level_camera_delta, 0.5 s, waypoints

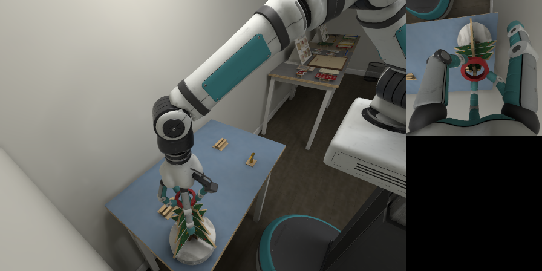R -68 446 314, 1 100 0, -99 1 11, 52, tips 0 -32 146, 89 -29 145, 20 28 146, -20 28 146, -89 -29 145. Camera 702, -3 61 79, 100 5 0

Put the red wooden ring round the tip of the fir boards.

R500532500500500500485t500513495i501500499m494491496r507491496l500500500
